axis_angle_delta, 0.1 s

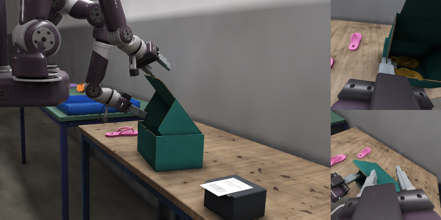R 473 1 1123, 74 43 -51, 66 -62 43, 56. L 442 118 934, 89 1 -46, 1 -100 -1, 2. Base. Camera 104 -1220 1204, 30 94 -18, 95 -30 3

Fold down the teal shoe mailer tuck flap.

right position: -1.4 0.8 -2.4; rotation: -0.77 -0.34 0.55 10.1
left position: 0.0 0.0 -0.1; rotation: -0.53 0.26 0.81 0.3; gripper: 0.0
base: 0.0 0.0 0.0
